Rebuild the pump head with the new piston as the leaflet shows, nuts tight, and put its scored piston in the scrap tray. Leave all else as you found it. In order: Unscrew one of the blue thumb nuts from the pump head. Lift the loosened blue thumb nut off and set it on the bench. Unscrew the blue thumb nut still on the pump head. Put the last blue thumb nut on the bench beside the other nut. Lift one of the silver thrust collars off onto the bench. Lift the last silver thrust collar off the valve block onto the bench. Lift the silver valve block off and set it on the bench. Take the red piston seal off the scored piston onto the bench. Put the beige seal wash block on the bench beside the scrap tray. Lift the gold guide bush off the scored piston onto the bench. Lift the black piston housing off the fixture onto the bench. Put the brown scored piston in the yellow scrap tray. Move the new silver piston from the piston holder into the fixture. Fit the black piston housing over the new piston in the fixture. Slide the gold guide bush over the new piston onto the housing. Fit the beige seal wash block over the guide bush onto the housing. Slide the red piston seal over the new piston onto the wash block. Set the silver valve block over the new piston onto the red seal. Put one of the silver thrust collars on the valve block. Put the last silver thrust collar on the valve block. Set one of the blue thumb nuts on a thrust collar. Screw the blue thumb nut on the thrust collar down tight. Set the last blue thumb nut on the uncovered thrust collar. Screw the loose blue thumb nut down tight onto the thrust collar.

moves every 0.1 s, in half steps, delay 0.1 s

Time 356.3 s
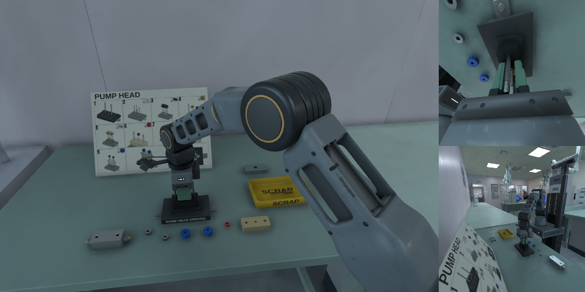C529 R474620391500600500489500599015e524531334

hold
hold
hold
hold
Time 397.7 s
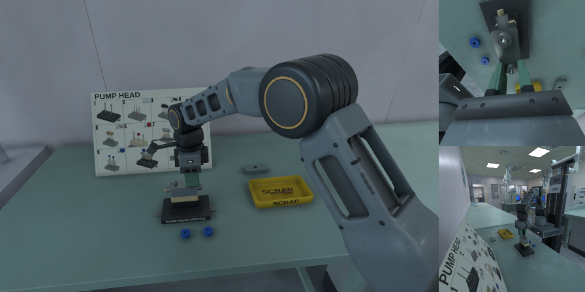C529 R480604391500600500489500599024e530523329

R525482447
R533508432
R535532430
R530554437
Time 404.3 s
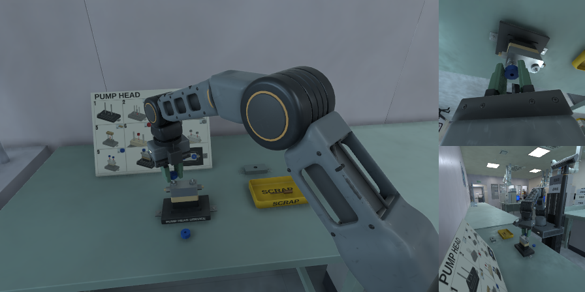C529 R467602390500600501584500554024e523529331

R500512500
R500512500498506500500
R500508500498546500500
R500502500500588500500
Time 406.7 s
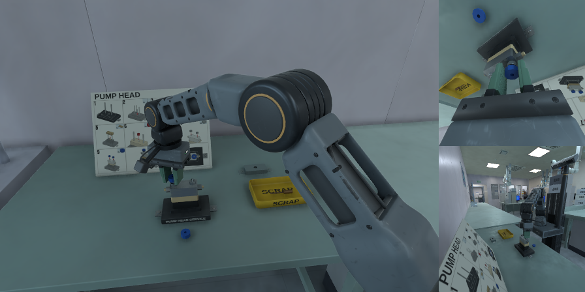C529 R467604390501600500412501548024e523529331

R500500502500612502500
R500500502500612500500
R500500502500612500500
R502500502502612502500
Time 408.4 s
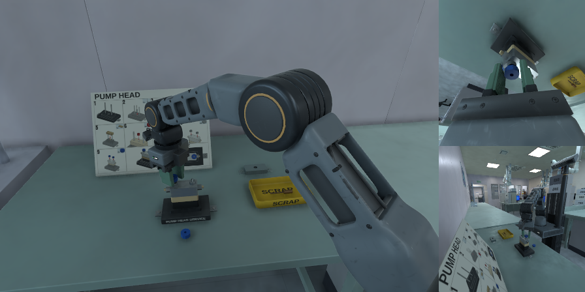C529 R467604390500600500555500584030e523529331

R502500500500432500500
R502500500500400500500
R500500500500388500500
R500500500500388500500
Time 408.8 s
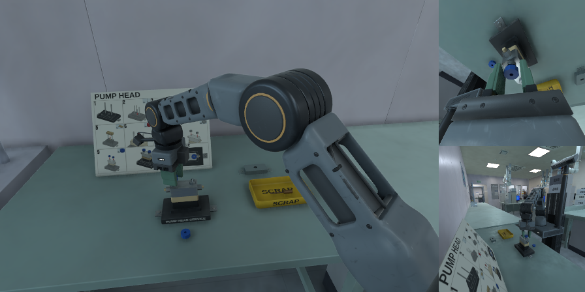C529 R467604390500600500504500600030e523529331

R500500500502388500500
R500498500502388500500
R500498500500388500500
R500500500500388500500
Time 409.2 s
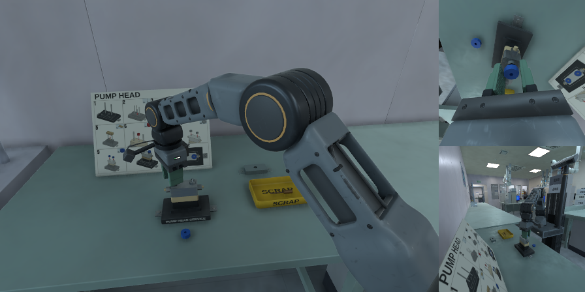C529 R467604390500600500428500570030e523529331

R502502500500388500500
R502500500500390498500
R500500500500390498500
R498500500500388500500
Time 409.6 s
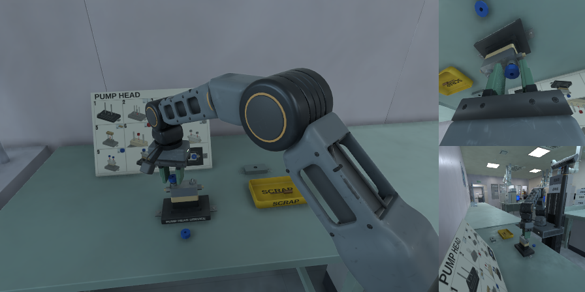C529 R467604390500600500400500494030e523529331

R500500500500386500500
R500500500502388500500
R500500500502388500500
R500498500500388500500
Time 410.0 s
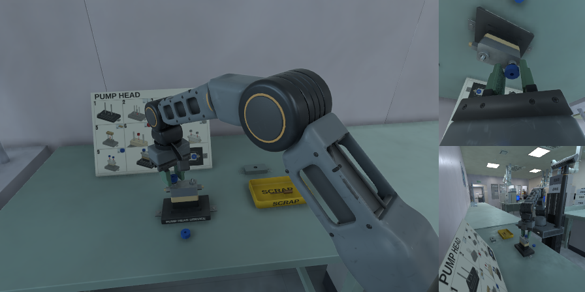C529 R467604390500600500438500421030e523529331

R502500500500388500500
R502500500500388500500
R500500500500388500500
R500500500502388498500
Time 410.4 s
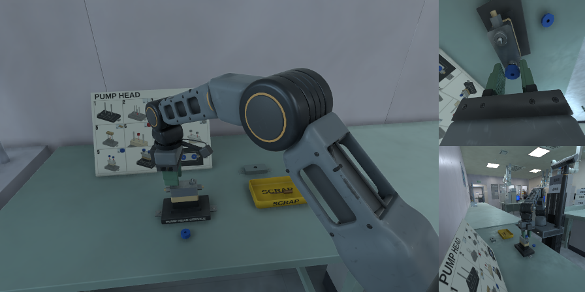C529 R467604390500600500517500402030e523529331

R500500500502388500500
R500498498500388500500
R500500500500388500500
R500500500500412500500
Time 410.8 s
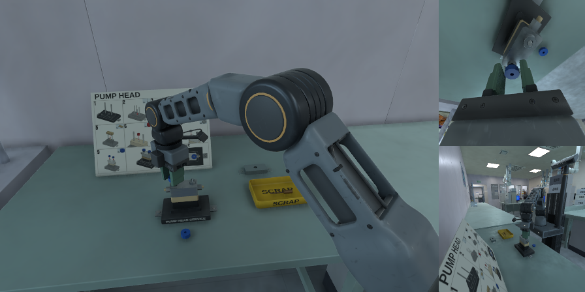C529 R467604390500600500585500447030e523529331

R500500500500458500500
hold
hold
R500500500502500500470
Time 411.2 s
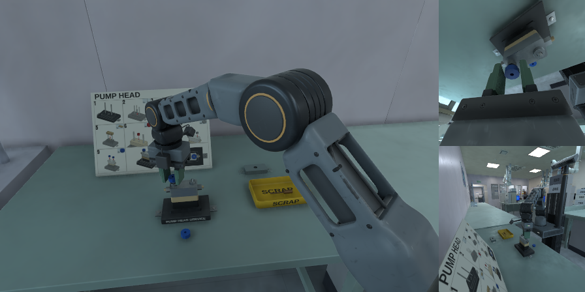C529 R467604390500600500596500474030e523529331

hold
hold
hold
hold
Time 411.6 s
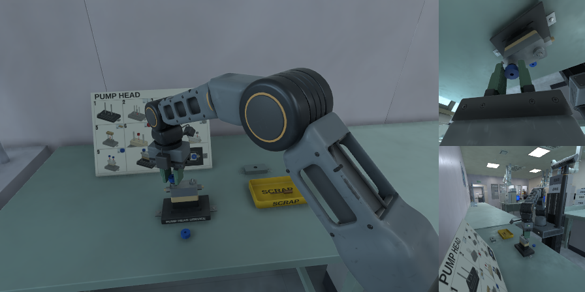C529 R467604390500600500596500474024e523529331

hold
R500500500498524500500
R500500500498566500500
R500500500500594500500
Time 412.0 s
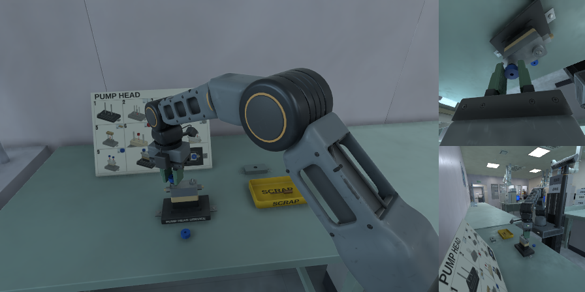C529 R467604390500600500588500453024e523529331

R500500500500602500500
R500500500498604502500
R500500500498604502500
R500500500500604500500
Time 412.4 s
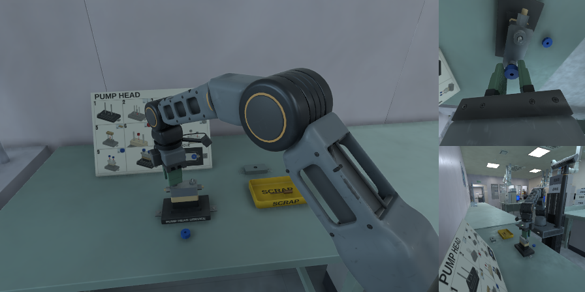C529 R467604390500600500530500405024e523529331

R500500500500604500500
R500500500500604502500
R500500500500604502500
R500500500500604502500
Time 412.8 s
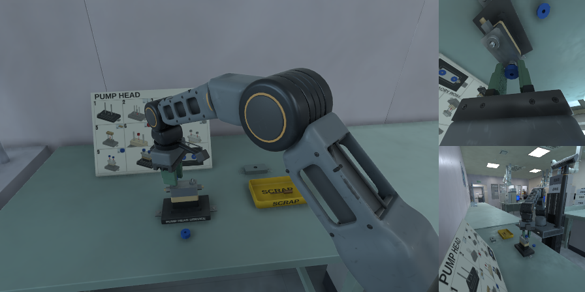C529 R467604390501600500455501411024e523529331

R500500502500604502500
R500500502500604502500
R500500502500604502500
R500500502500604502500
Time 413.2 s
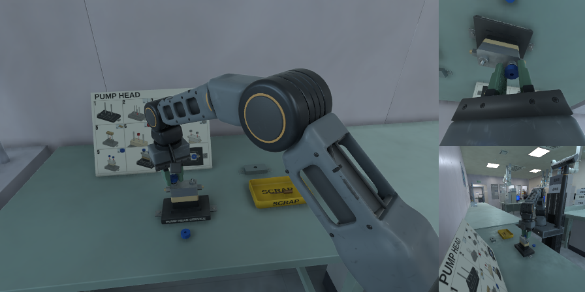C529 R467604390501600500405501468024e523529331

R500500502500604502500
R500500502500604502500
R500500502500604502500
R500500502500604502500
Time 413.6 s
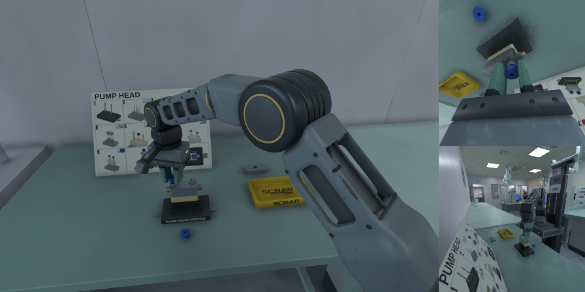C529 R467604390501600500410501544024e523530331

R500500502502604502500
R500500502502604502500
R500500502502604502500
R500500502502604502500
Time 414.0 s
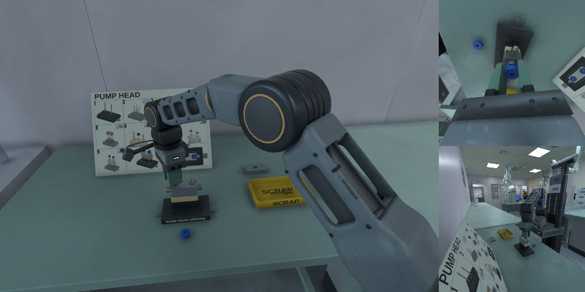C529 R467604390501600499467501594024e523530332

R500500500502604502500
R500500500502604502500
R500500500502604500500
R500500500500582500500
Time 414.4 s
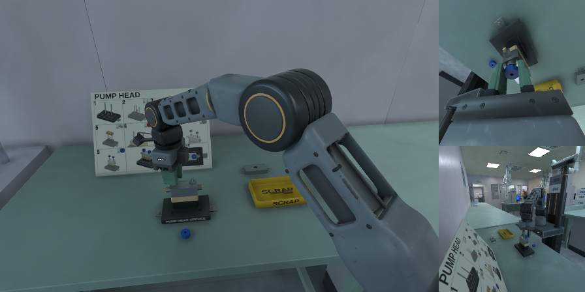C529 R467604390500600500543500590024e523529331

R500500500500540500500
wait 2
R500500500502500500510
R500500500500500500506
hold
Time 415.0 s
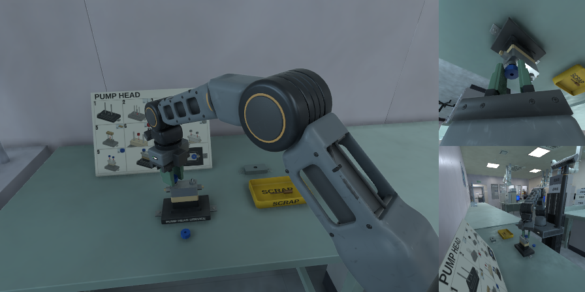C529 R467604390500600500558500581024e523529331

hold
R500500500502492500500
R502500500502454500500
R502500500500412500500
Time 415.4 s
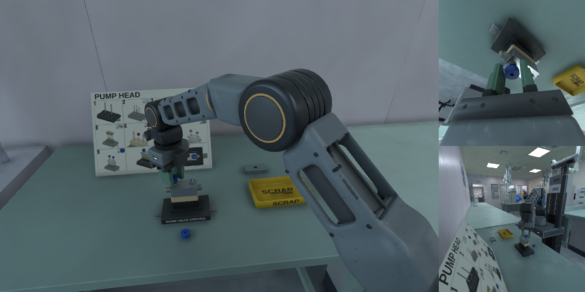C529 R467604390500600500553500585030e523529331

R500500500500392500500
R500500500500388500500
R500500500500388500500
R500500500500388500500
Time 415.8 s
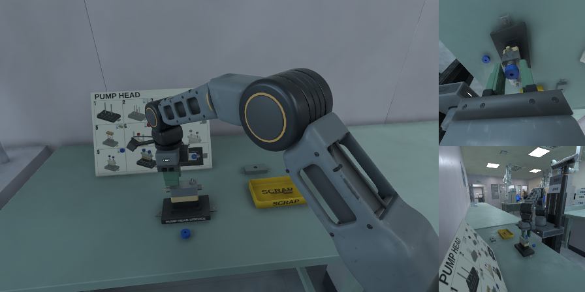C529 R467604390500600500476500597030e523529331

R500500500500388500500
R500498500502388498500
R502500500502388500500
R500500500500388500500
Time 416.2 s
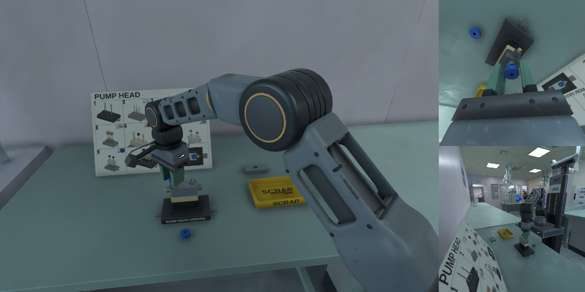C529 R467604390500600500412500548030e523529331

R500500500500388498500
R500500500500388498500
R500500500500388500500
R500500500500388500500
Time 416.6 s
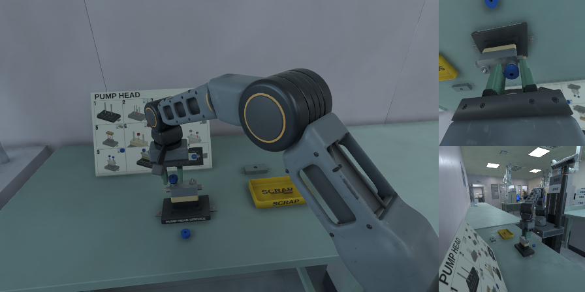C529 R467604390500600500406500467030e523529331

R500500500500386500500
R500500500500388500500
R502500500500388500500
R500500500502388500500
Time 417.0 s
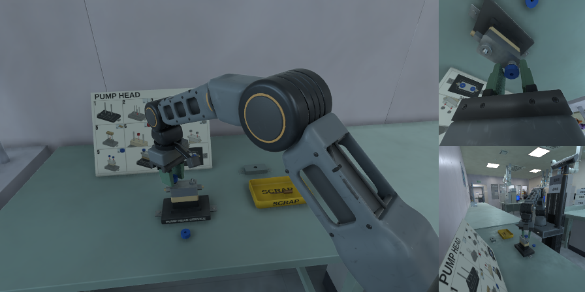C529 R467605390500600500462500408030e523529331

R500498500502388500500
R500498500500388500500
R500500500500388500500
R500502500502388500500
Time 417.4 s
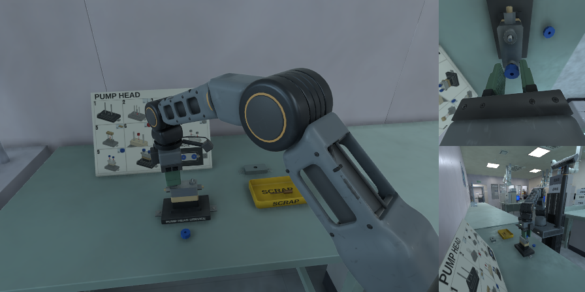C529 R467604390500600500544500410030e523529331

R500500500502388500500
R502498500500396498500
R502500500500436498500
R500500500500476500500
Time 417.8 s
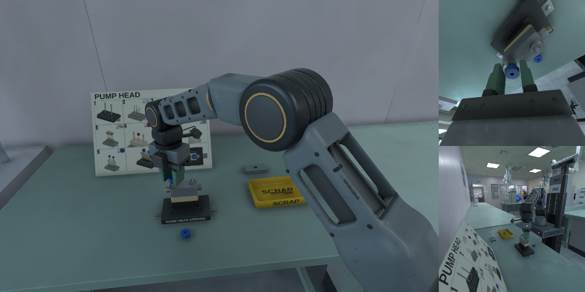C529 R467604390500600500594500466030e523529331

hold
R500500500500502500470
R500500500500502500500
hold
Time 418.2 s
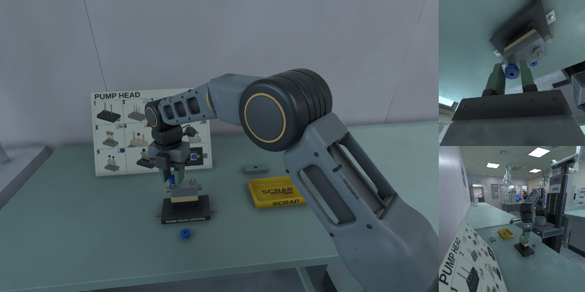C529 R467604390500600500595500470029e523529331

hold
R500500500500508500500
R500500500500546500500
R500500500500588500500
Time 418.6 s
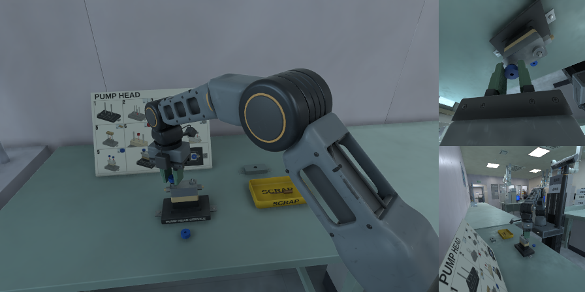C529 R467604390500600500593500464024e523529331

R500500500500608500500
R500500500500612502500
R500500500500612502500
R500500500500612500500
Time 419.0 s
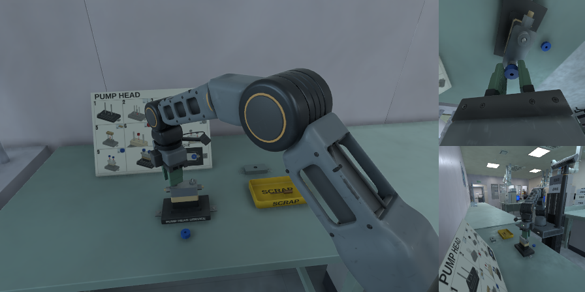C529 R467604390500600500540500408024e523529331

R500500500500612502500
R500500500500612502500
R500500500500612502500
R500500500500612502500
